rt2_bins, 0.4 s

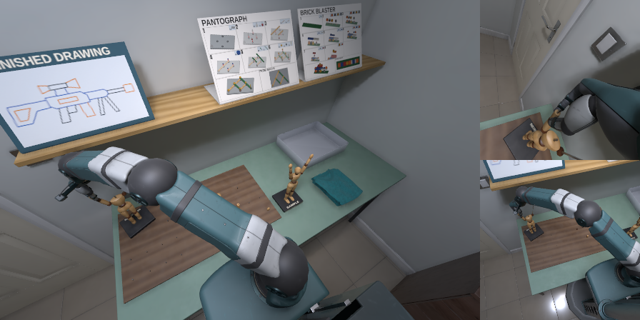R 619 478 327, -9 -5 -99, 79 61 -10, 3, tips 15 33 124, 16 56 125, 7 45 63. Base. Head -28 47. Camera 11 136 947, 61 -32 -73, -46 -89 0

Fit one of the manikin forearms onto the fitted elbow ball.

0 128 128 128 128 128 128 238 127 118 130 127 139 131 128 128 128 128 128 128 128 128
